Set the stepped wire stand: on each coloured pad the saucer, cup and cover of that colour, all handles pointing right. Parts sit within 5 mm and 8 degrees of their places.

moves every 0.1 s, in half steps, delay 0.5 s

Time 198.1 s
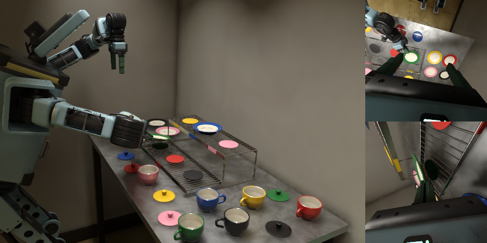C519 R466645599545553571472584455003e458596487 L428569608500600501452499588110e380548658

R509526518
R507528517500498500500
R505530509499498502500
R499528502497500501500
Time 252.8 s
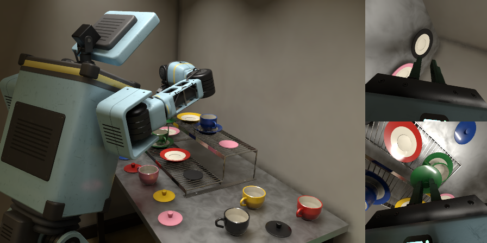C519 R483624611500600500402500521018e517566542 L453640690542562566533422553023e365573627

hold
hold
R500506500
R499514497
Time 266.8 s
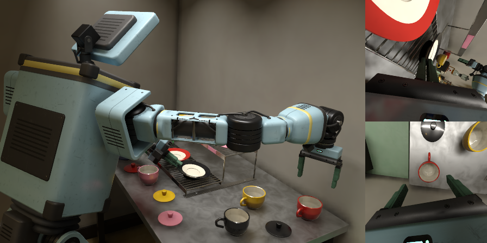C519 R616633480500600500424500565100e545579450 L503655543581553475550415484005e408601610

hold
hold
hold
hold
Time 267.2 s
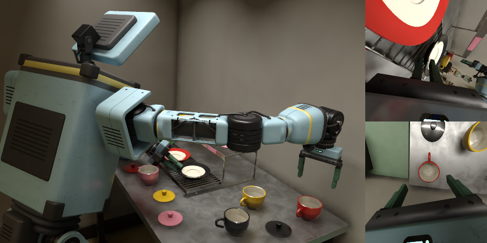C519 R616633480500600500424500565100e545579450 L503658543580555476553417483018e409600609

hold
hold
R498512504 L495498502
R499526506 L489494504
R498540508 L481484507
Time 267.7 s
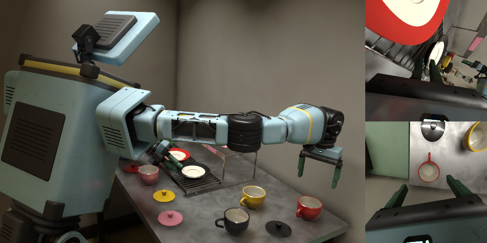C519 R616633480500600500424500565100e545579450 L503658543579556476553417483018e409600609

R497548512 L474474508499500502500
R497544510 L466468510499498506500
R499532506 L461466512501498512522e490436517
R498516504 L453466515502496519500e495412511
R499504502 L450472516503496526500
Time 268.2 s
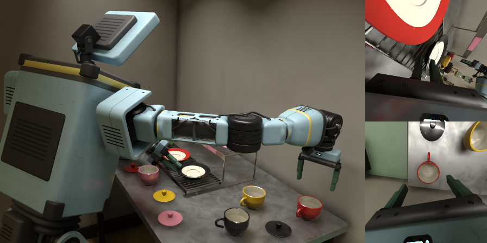C519 R616638482500600500424500565100e545580451 L501657544579556476553417483018e407598611

R500500500 L447478517502494532500
L445484518503494535500
L445486518504494538500
L443484517506492538500
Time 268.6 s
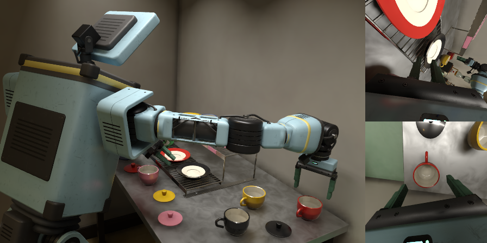C519 R615645483500600500424500565100e546582451 L492650547575563478561422484039e405585614

L442484519506492538500
L442486519506492538500
L444486520507492537500
L444484520507492537500
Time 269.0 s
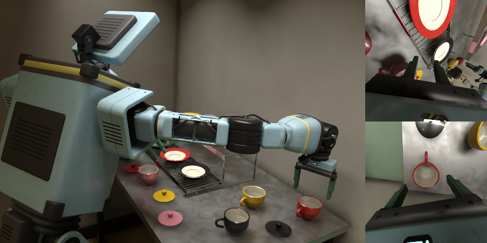C519 R615645483500600500424500565100e546582451 L480646551557580483579441486040e404562611

L444482520509492537500
L444484520509492536500
L451486514508492530500e494486495
L461488512504494524500e496490494
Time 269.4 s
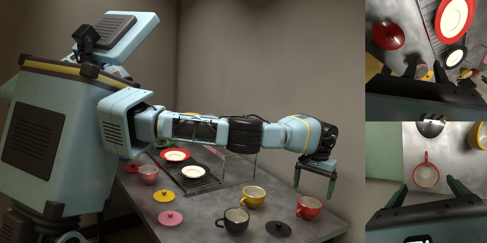C519 R615645483500600500424500565100e546582451 L467642556534594490593466489040e403544603

L473492509503496517500e497492496
L484494506504496511500e501498498
L492498503e503502499
Le500500500
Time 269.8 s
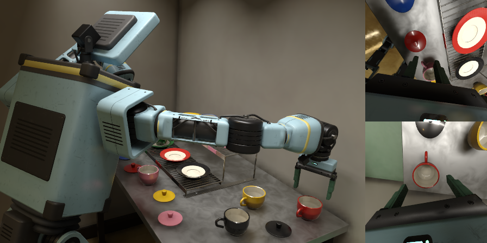C519 R615645483500600500424500565100e546582451 L455639560509600498599491494040e401540602

hold
hold
R500506500
R500516500
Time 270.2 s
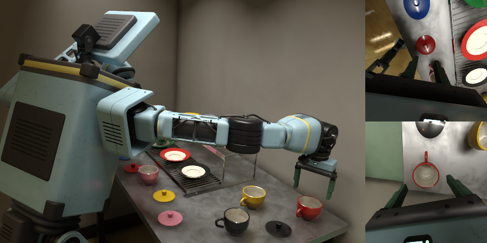C519 R615645483500600500424500565100e546582451 L451637561500600500600500497040e401539602

R500528500
R500538500
R500544500502502501500
R500546500
R500542500
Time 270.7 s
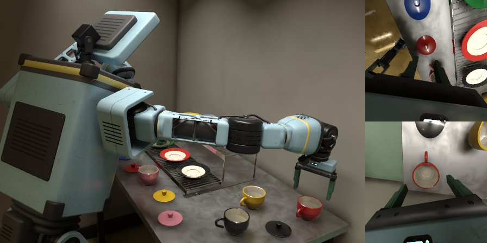C519 R615647483500600500424500565100e546582452 L451637561500600500600500497040e401539602

R500534500500500500460
R500522500500500500460
R500510500500500500460
R500504500500500500460
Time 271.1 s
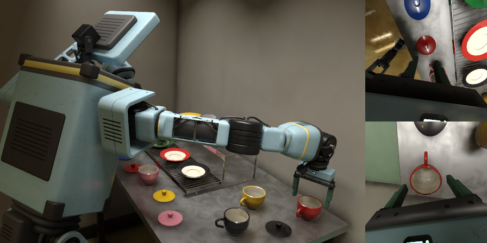C519 R615656483499600500425499566100e546584453 L451637561500600500600500497040e401539602

R500504500500500500490
R500504500500500500490
R500504500500500500490
hold
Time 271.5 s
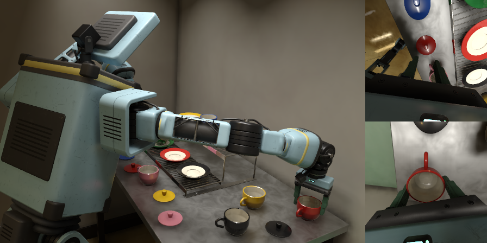C519 R615661483499600500425499566079e547586455 L451637561500600500600500497040e401539602

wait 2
R500498500
R499490502
R492476507500496500500
R479464516500492500500
R465452527500488500500
R453448537500484500500
R440446551500480500500
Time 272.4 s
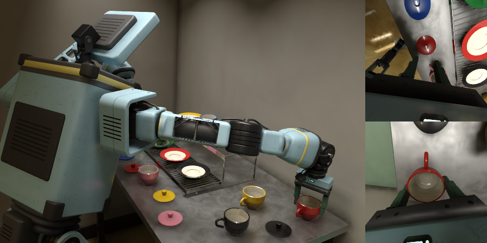C519 R615661483499600500425499566079e547586455 L451637561500600500600500497040e401539602

R429448559500476500500
R425448564499474502500
R425450564501474503500
R425450564501474503500
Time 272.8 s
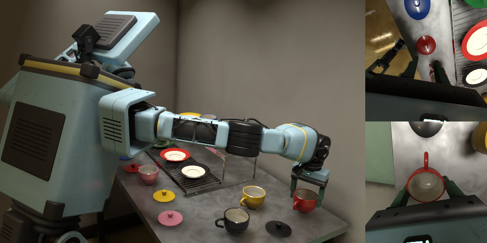C519 R609652488500600500420500561079e544583447 L451637561500600500600500497040e401539602

R425450564499474502500
R424448565500472500500
R422450565502472501500e510484520
R422452565501472503500e509478527 Le499496497
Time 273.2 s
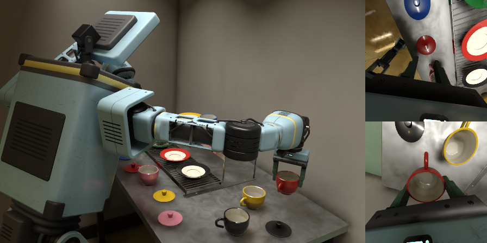C519 R594641500500600500411500545079e542582443 L451637561500600500600500497040e401539602

R422454565499472502500
R421460566500472500500
R420466568500472500500
R419480567499472502500
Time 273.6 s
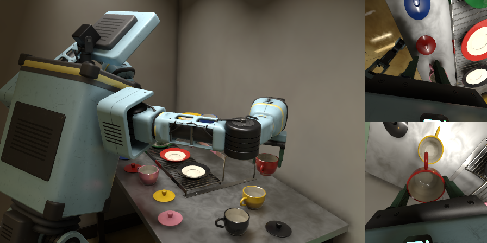C519 R577630514500600500403500526079e543580446 L451637561500600500600500497040e401538602

R417486571501472503500
R416492573502470501500e511476565
R414498572500470500500e509474573
R415502570500470500500e506478579
